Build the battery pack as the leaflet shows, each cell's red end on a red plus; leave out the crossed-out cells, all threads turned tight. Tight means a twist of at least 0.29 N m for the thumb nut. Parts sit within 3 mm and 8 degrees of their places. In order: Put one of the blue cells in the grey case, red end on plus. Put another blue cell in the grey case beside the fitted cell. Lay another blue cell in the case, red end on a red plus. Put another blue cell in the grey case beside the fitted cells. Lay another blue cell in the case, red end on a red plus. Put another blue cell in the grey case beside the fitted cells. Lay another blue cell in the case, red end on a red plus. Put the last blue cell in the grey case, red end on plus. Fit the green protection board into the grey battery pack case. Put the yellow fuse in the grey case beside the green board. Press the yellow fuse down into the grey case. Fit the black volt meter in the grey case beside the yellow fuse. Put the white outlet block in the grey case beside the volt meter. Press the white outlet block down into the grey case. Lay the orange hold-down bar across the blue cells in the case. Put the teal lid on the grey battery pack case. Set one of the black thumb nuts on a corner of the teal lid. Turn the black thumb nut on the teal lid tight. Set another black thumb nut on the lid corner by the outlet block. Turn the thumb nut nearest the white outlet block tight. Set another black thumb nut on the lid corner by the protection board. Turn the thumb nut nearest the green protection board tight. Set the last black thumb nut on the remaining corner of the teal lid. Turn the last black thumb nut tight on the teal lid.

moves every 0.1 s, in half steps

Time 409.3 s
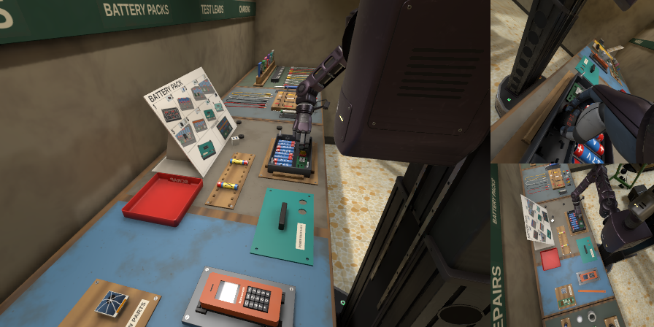C532 R556605446500600496474496403022t512521604i520556605m505557605r491536547l481535543e596511451

R499504497498498499500t505540479i497478490m500481491l501500501
R499504497t508547470i497473487m499476488
R498506499
R498508499t509548469i498473488m498476488
R498510499l500500499
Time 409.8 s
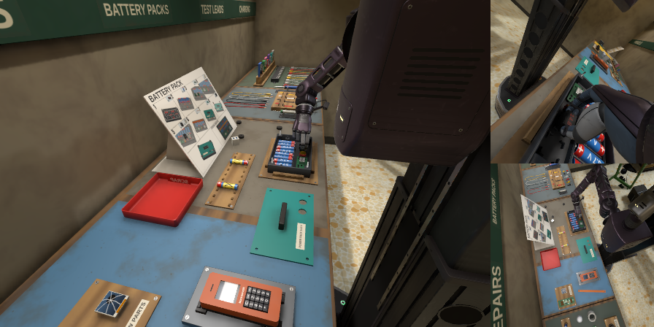C532 R556605446501600495475496403021t512522604i519556605m506556605r491536547l482535543e595511451

R498514499e481502509
R498518499e475498511
R498524499t509547468m500475487
R498528499
hold
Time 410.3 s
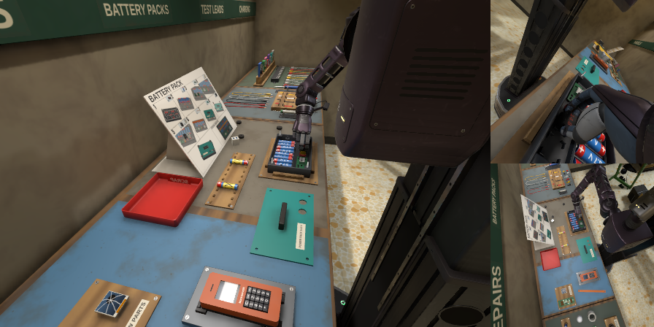C532 R556606445500600495475495403021t512522604i520555605m504555604r491536547l482535543e592510452

hold
R500518500t508546472i496475489m500478489
R500510500503500497500t506541479i497479492m500481492
R498504499t505535484i497482493m500484493
R498502499t504531487i497484494m500485494
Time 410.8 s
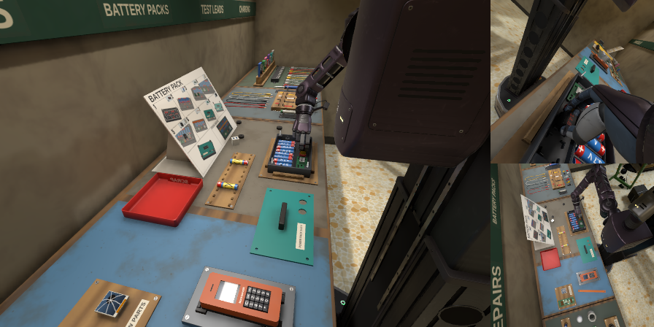C532 R556605446501600495475496403021t512522604i521555605m505556604r491536547l482535543e593510452

R499500497t504529489i497485495m500486495
Rt504527490i498486495m500487495
R498502499t503526491i498487496m499488495
Rt503525492m499489496
Rt503524492i499488496
Rt503523493i499488497
Ri499489497m500490496
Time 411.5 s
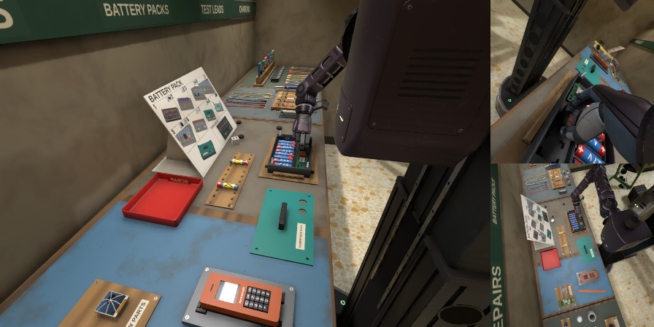C532 R556605445501600496475496403022t512521604i520556605m506556605r491536547l482535543e593510452

hold
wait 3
Re563570462
Rt501514496i499493498m499494498e569578458
R499502497t500501500i500498500m500498500
R500498496t500497500i500501500m500500499
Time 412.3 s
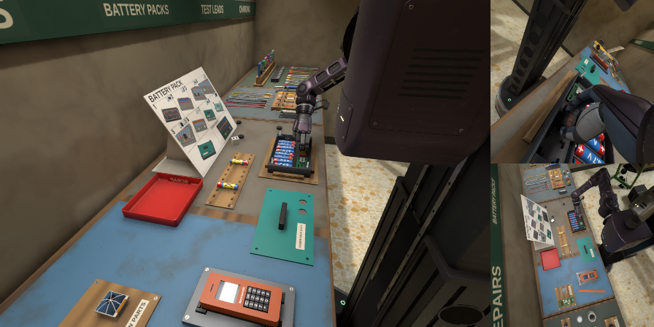C532 R557605446501600496475496403025t511520604i520557606m506558605r491536547l482535543e602519446

R499496497t500496500i500503500m500503500
R494488499500504500500t501492500i500507500m500507500r500500501l500499501
R488470501500514500500t501494500m500508500r500499504
R481460504500528500500t501497500m500504500r500499503l501498504
R465470509500544500500r500499505l501499503
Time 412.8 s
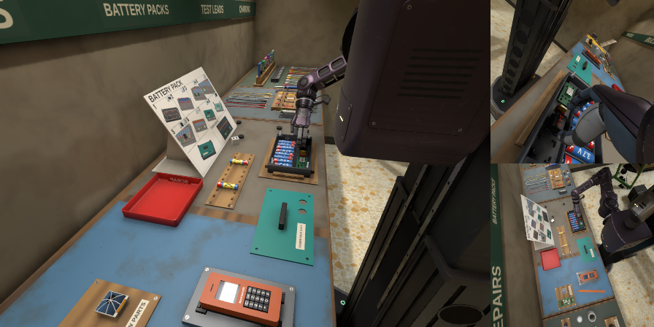C532 R554599446500600496461496408039t512513604i520564606m506565605r491535550l482533545e605518445

R452484514500554500500t500501500l501499505
R446494518500558500500r500499504
R446498518501560503500l500500503
R447500516501558503500
R448500514500558500500
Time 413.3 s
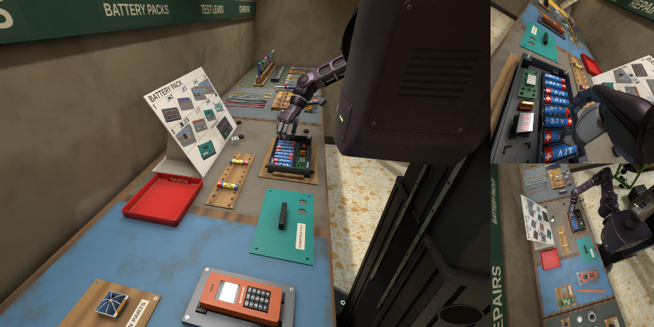C532 R540598451498600496421496439038t513514604i520564606m506565605r491533555l482533550e607519444

R447500516500558500500
R445500515502558501500
R447500516502558501500
R452498514502552501500
R465498509500538500500
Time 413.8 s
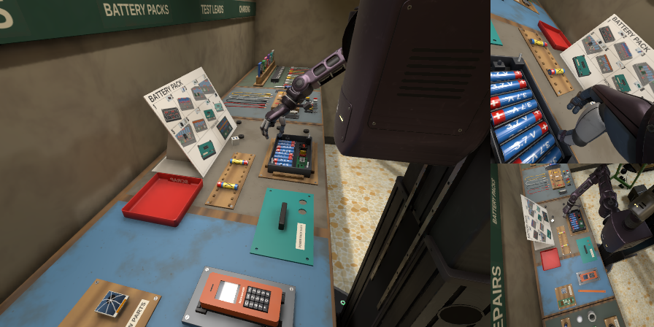C532 R528598456496600498401496484038t513514604i520564606m506565605r491533555l482533550e601513448

R476498505500526500500
R483500503502520501500
R485500504502518501500e474482515
R482498501500516500500e484492506
R480498500498518499500
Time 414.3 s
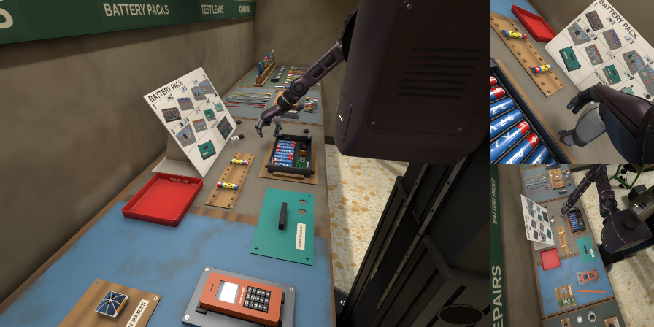C532 R523598457496600499400496501038t513514604i520564606m506565605r491533555l482533550e595508451

R475500502500526500500
R467500510502538501500e531576479
R459498513502544501500e520582480
R456498511500546500500e484542502
R455498513500546500500e447488527
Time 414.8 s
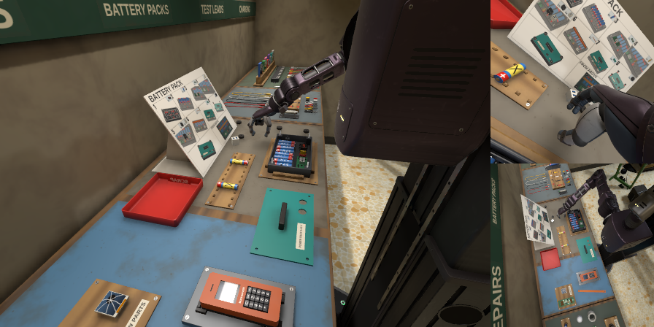C532 R515598460496600500406496535038t513514604i520564606m506565605r491533555l482533550e597521449

R452498514502548501500e419460539
R448498514502554501500
R445498515502558501500
R444498517502560501500e393474520
R447500516502558501500
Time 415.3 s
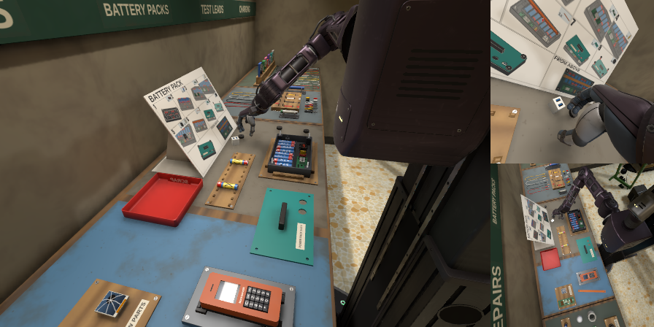C532 R501598465497600503434496575038t513514604i520564606m506565605r491533555l482533550e572512457

R445500515500558500500
R450504515500556500500
R458516510500550500500
R472518505500536500500e460536491
Re503544497
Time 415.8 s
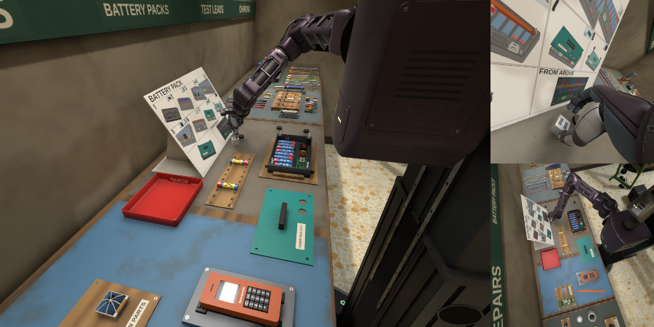C532 R491601467498600504468496595038t513514604i520564606m506565605r491533555l482533550e549514457

hold
hold
R499498497
R499504497
R500512500502502501500
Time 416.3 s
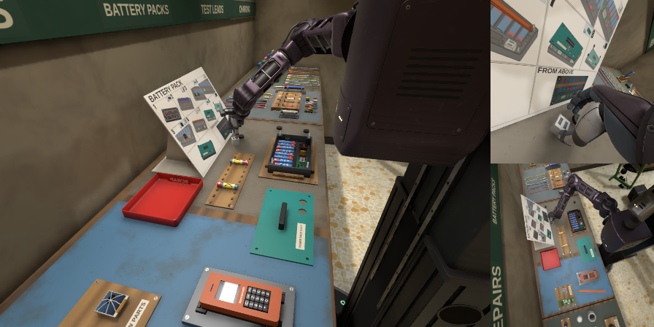C532 R491602468498600504470496595038t513514604i520564606m506565605r491533555l482533550e551517456

R502518501
R503520499
R501518498
R499516497
R499510497
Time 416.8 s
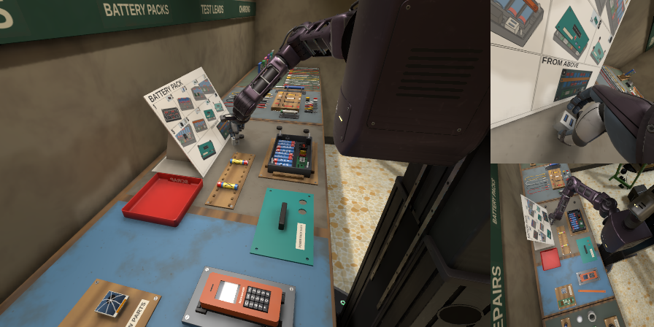C532 R491607468498600505470495595038t513514604i520564606m506565605r491533555l482533550e549519456

hold
hold
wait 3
R503498497
hold
hold
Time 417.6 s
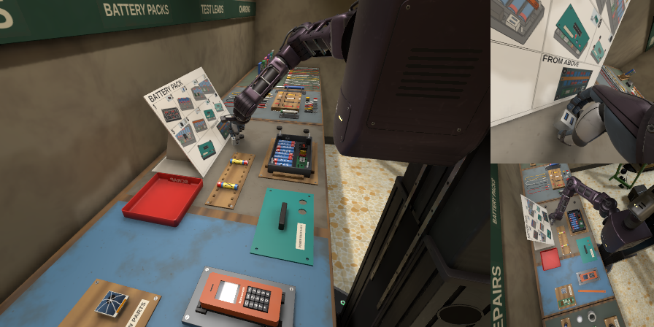C532 R492607468498600505470495595038t513514604i520564606m506565605r491533555l482533550e549519456

hold
Rt500512500i500486499m500488500
hold
Rt500512500i500493500m500488500
Rt500500499m500499500
Rt501507498i499496499m499498499
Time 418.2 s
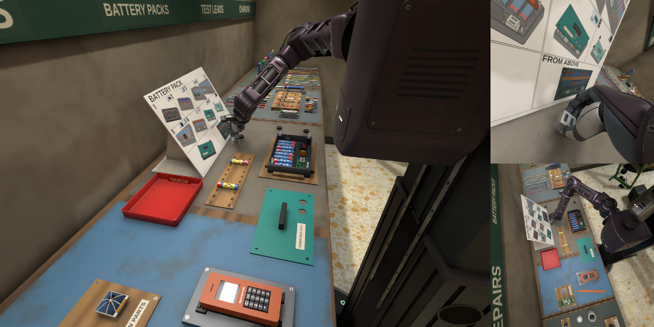C532 R492607468498600505470495595021t512521605i521555606m506555606r491533555l482533550e549519456

Rt502514495i498492497m499494496r500500498l500500498
Rt502519494i498490496m499492496l501500498
Rr500500497
R501484498i499490497m500492497l501501498
R501458498r500500498
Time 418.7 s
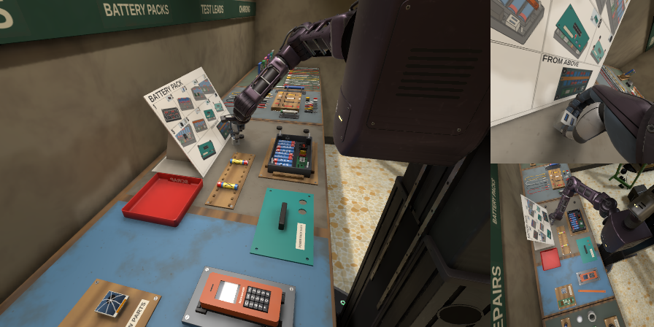C532 R492606468498600505470495595019t512523604i520554605m505555605r491533552l482533547e549519456

R501440498r500500498l500500498
R501434498
R499432497r500500498l500500498
R499432497
R499448497r500501498l500501498
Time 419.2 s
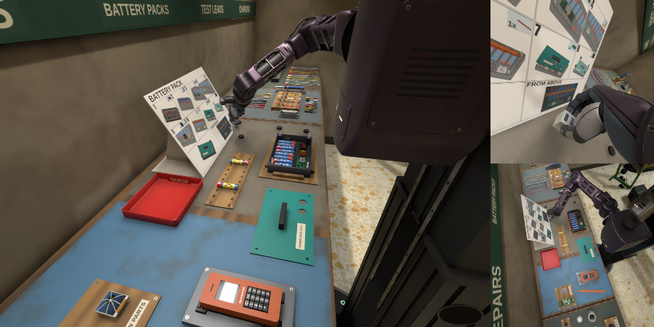C532 R492589468498600505470495595019t512523604i520554605m505555605r491533550l482534545e557513458

R501474498
hold
hold
Rr500501499l500501499
hold
B497502498
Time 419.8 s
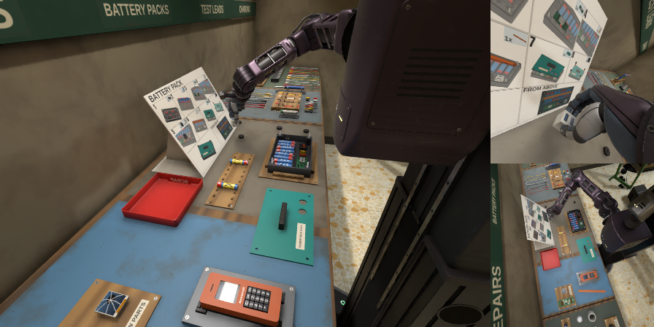C532 R492586468498600505470495595019t512523604i520554605m505555605r492535548l481535543e559513458

B489506492
B478513484
B467520476
B458526470
B451531465
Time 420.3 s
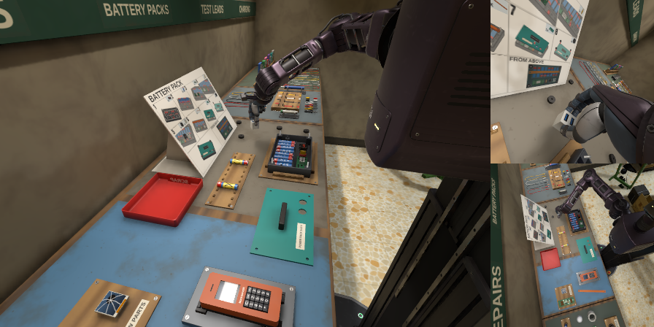C532 R511586462499600505477495597019t512523604i520554605m505555605r492535547l481535543e577513448

B446534461
B445534460
B447533461
B451531464
B457527469
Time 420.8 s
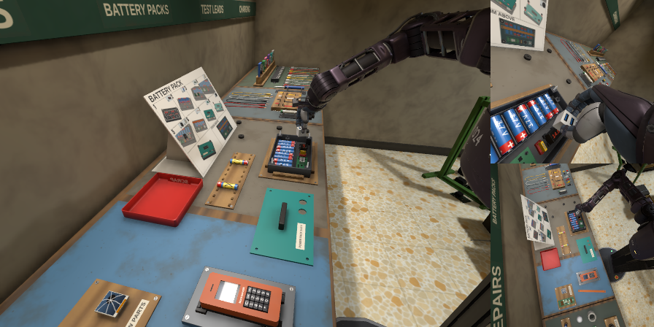C532 R555586443499600505492495600019t512523604i520554605m505555605r492535547l481535543e615513421

B466521475
B476515482
Rt500518494r500501499 B487508491
hold
hold
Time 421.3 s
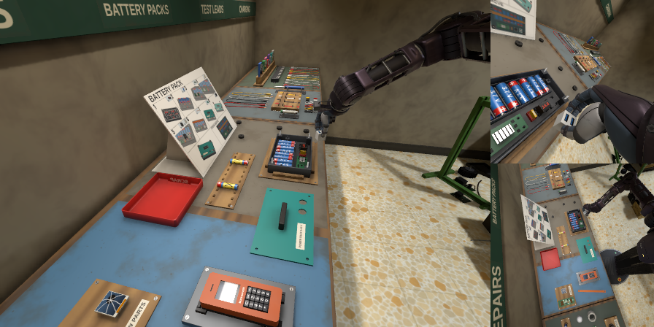C532 R567586436499600505496495600019t511523604i520554605m505555605r492536547l481535543e628513409

hold
hold
R500496496500500500500t503518495
hold
hold
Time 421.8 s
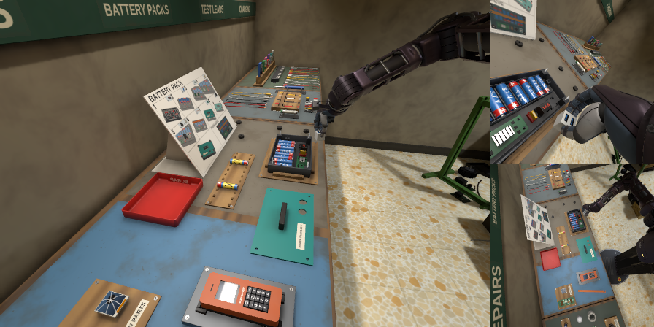C532 R566586437499600505496495600019t511523604i520553605m505555605r492536547l481535543e628513410

R497498503
R490494522500508500500
R480490546500516500500
R470502568500522500500
R466518577500524500500
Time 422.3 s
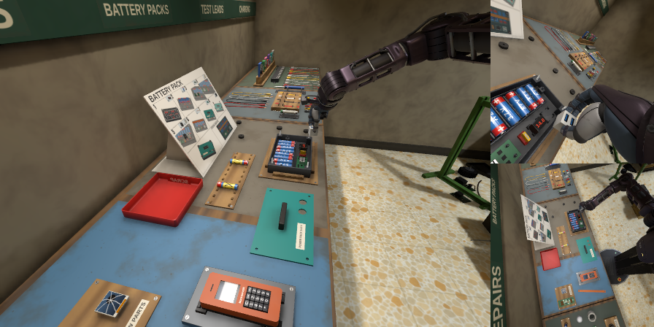C532 R562586448500600504508496600019t511523604i520553605m505555605r492536547l481535543e622513411

R472544562501526498500
R484562537501524498500
R493564516502518501500
R498554505502512501500
R501530498
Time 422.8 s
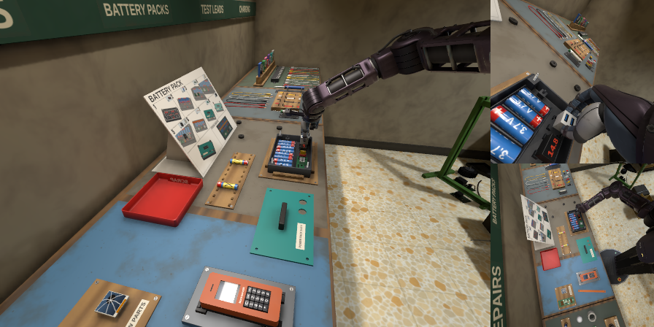C532 R558601455501600504524496597019t511523604i520553605m505555605r492536547l481535543e607520410

R502510496500502500500
hold
hold
R501498498502502501500e496492500
R501498498503508503500e496496500
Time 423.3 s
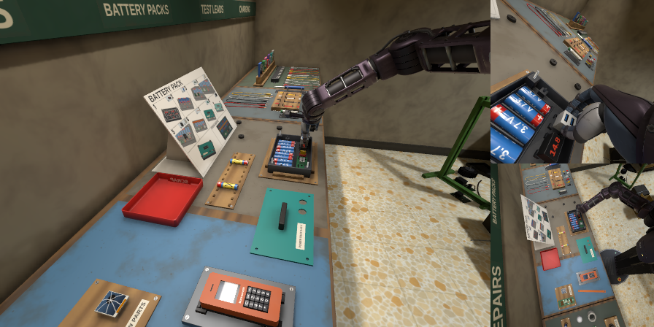C532 R559601455501600504526496597019t511523604i520553605m505555605r492536547l481535543e606521410

R503500499501514507500
Rt504518494
R503502499
R501506498500502500500
R499508497
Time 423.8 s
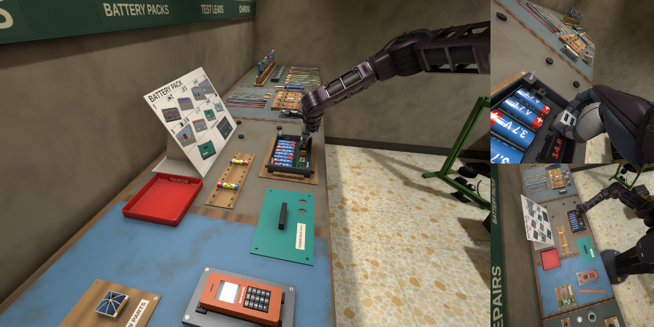C532 R559602456498600505532496595019t513523604i520554605m505554605r492536547l481535543e605521410

R499510497
R501498498
Rt501518495m499494499
hold
hold
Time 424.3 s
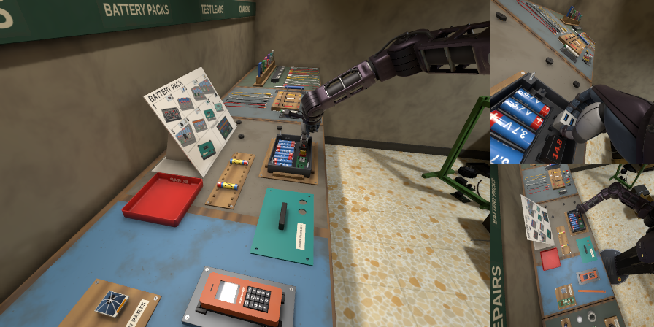C532 R559602456498600505532496595019t513522604i520554605m505554605r492536547l481535543e605521410

hold
R499500497
hold
R499498497
R501496498
R502496496500494500500t500519494m500493497
R502496496499488497500
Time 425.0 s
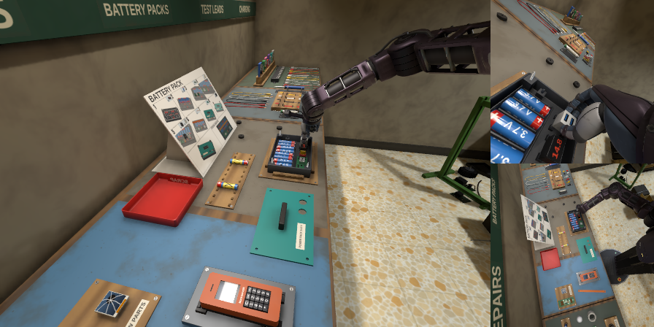C532 R559602455498600504530496595019t512522604i520554605m505554605r492536547l481535543e605521410

R502496496499488497500
hold
hold
hold
R499500497
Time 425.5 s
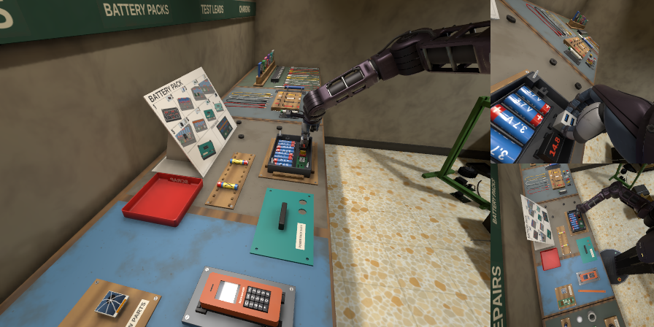C532 R559602455499600504525497597019t511523604i520554605m505555605r492536547l481535543e607521410

R501504498t503518495
R501510498
R501512498
R501496498
hold
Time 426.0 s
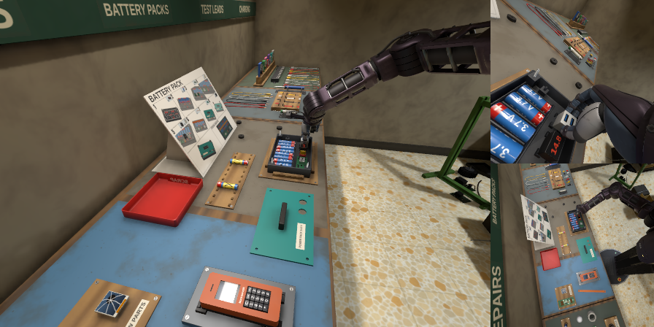C532 R559602455499600504525496597019t512522605i520553605m505554605r492536547l481535543e606521410

hold
hold
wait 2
R499496497
hold
R501496498499506502500
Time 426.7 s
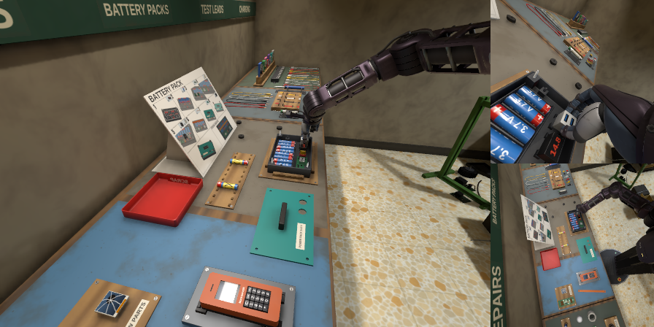C532 R559602455499600504525497597019t512522605i520553605m505554605r492536547l481535543e606521410

R501498498498510504500
R501498498
hold
hold
R502500496
R502506496
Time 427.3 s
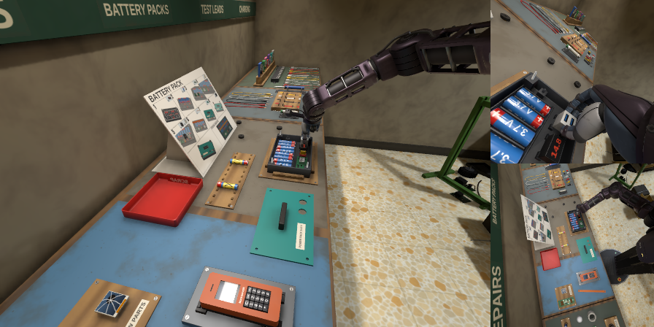C532 R559602455498600503530498596019t512522605i520553605m505554605r492536547l481535543e606521410

R501510498
R501510498
R501498498
Rt501519494m500495499
hold
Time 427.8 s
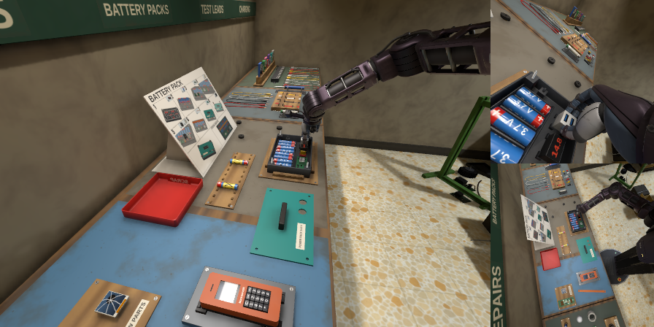C532 R559602455498600503529498596019t512522605i520553605m505554605r492536547l481535543e606522410

hold
hold
hold
R501498498
R501496498
R501496498500502500500
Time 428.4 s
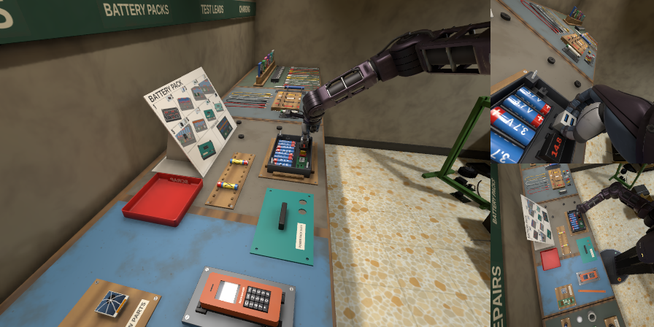C532 R559602455498600503529498596019t511522604i520553605m505554605r492536547l481535543e606521410

R501496498500504500500
hold
hold
hold
R498496499t503518494m500492497
R496492498
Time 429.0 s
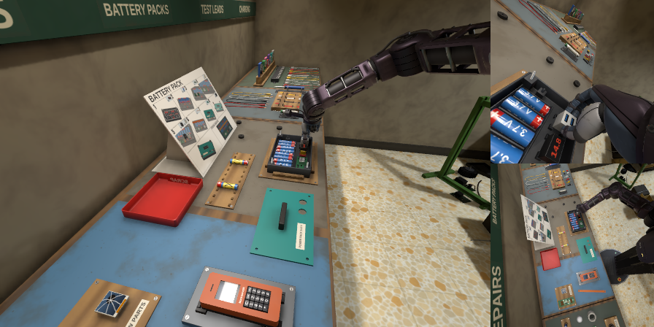C532 R559602455498600503531498595019t511522604i520553605m505555605r492536547l481535543e606521410

hold
hold
hold
R501498498t500506501i498497500m500504500
Rm501504499
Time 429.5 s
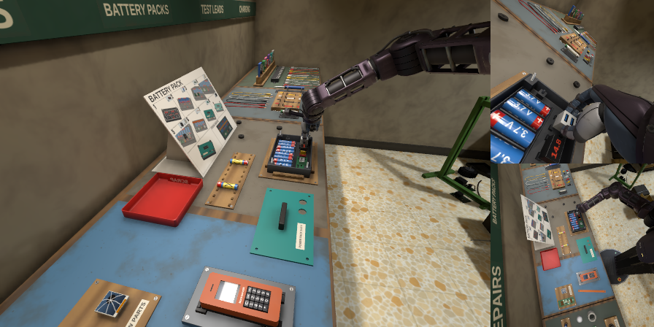C532 R559601455498600503531498595021t511522605i519554606m506557605r492536547l481535543e606521410

hold
Ri499495499m501504499
Rt502505499i499495499m500502500
Rm500500501
hold
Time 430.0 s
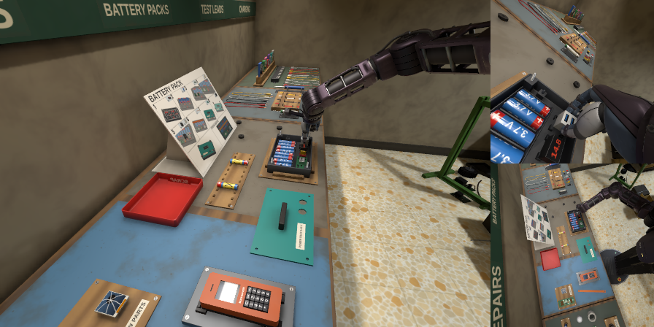C532 R559601455498600503531498595022t511523606i518555606m507560605r492536547l481535543e606521410

hold
hold
R501492498
R501488498
hold
hold
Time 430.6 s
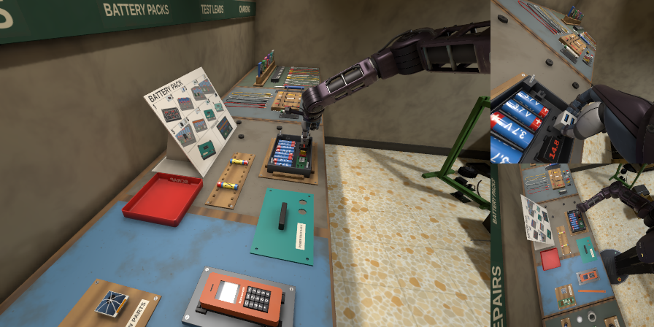C532 R559600455498600503531498595022t511523606i518555606m507559605r492536547l481535543e607521410

hold
Rm498505500
Rm498508502
Rt501506500i499496500m498508502
Rm498508501
Rm499508501
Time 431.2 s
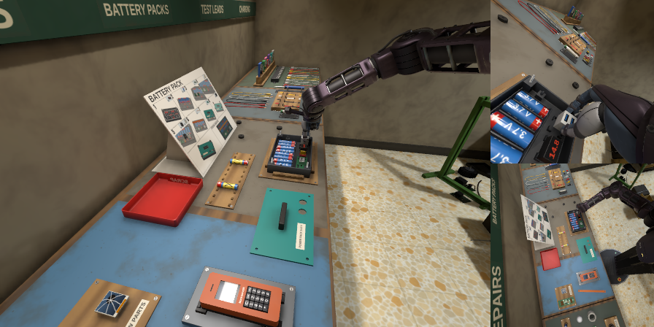C532 R559600455498600503531498595026t511523606i518556607m504568607r492536547l481535543e607521410

Rt501505500i499495499m500508501
Rm500508500
Ri499495499m500508500
Rm500508499
Rm500508499
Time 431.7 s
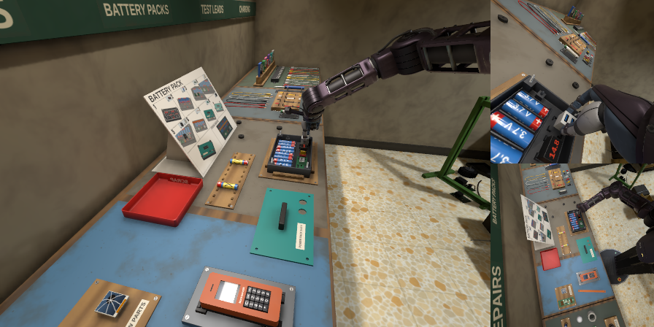C532 R559600455498600503531498595033t510523607i517556607m504582608r492536547l481535543e607521410

hold
hold
R500500496500494500500
R500504496501484498500
R500508496500482496500
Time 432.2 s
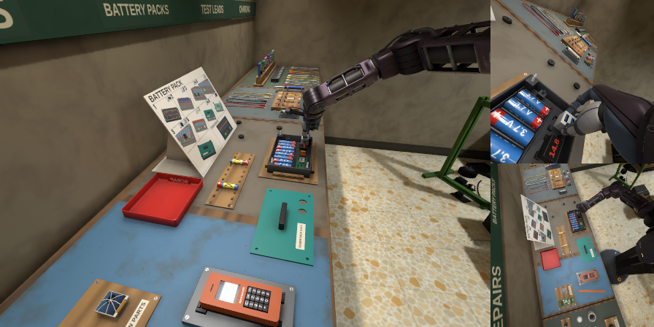C532 R559600455498600503526498596035t510523607i517556607m504587607r492536547l481535543e607521410

R502510496499488497500
R501510498
R501510498
R499510497
R501498498
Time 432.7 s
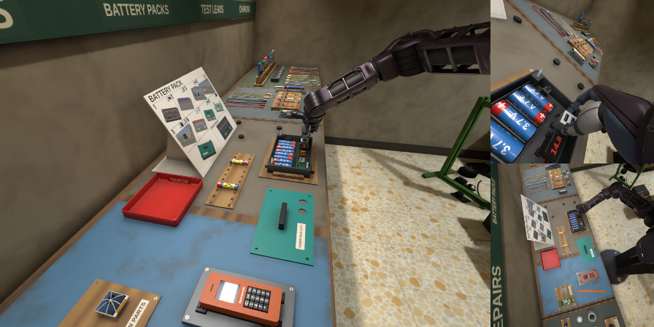C532 R558603455499600502521498598036t511523607i517556607m504587607r492536547l481535543e607522410

hold
hold
hold
hold
hold
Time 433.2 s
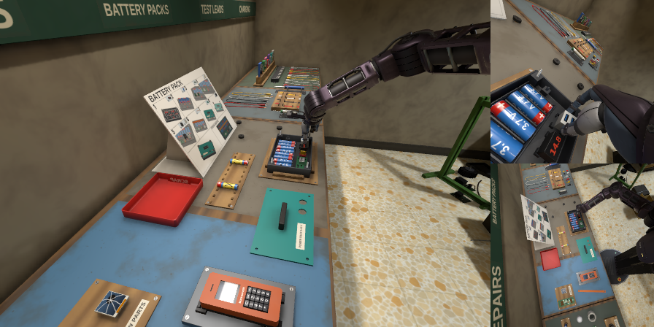C532 R559602455499600502521498598036t511523607i517556607m504587607r492536547l481535543e607522410

Rm500505498
Rm500508498
Ri499496499m500508498
Rm500508498
Rm500508497
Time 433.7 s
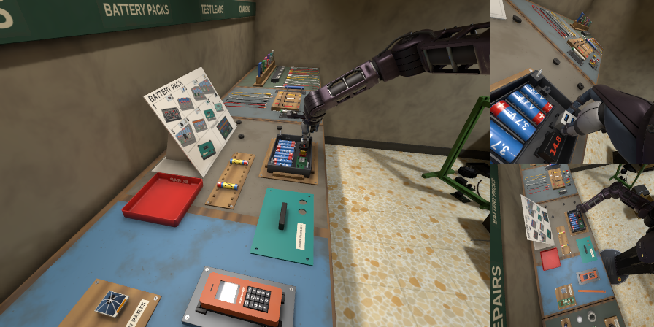C532 R559602455499600502521498598040t510523607i516556607m504596604r492536547l481535543e607522410

Ri499496500m500508497
Rm500508497
Rm500508496
hold
hold
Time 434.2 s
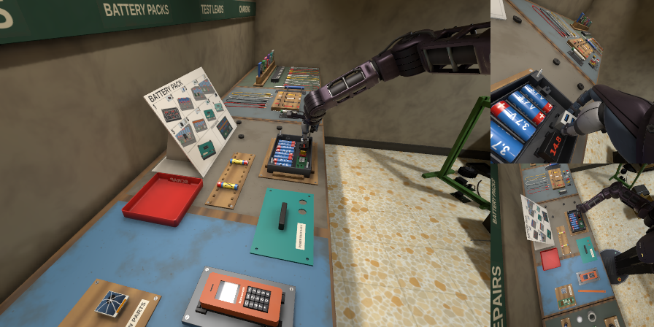C532 R559602455499600502521498598046t510523607i515557608m504609599r492536547l481535543e607522410

R502498496504504502500
R501496492511508505500
R501496492510508507500
hold
R501500498502502501500
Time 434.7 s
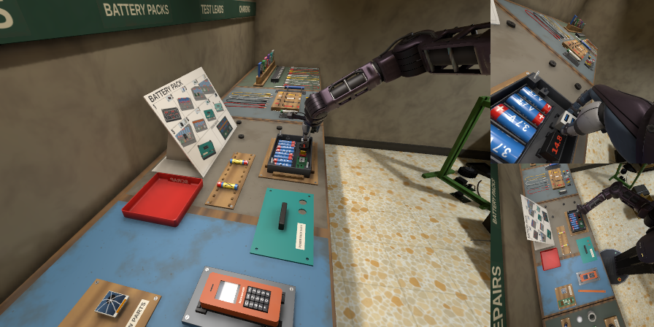C532 R559602454496600508526494596047t510523607i515557608m504610598r492536547l481535543e608522410

R501506498
R499508497
R499510497
R501508498
R501498498
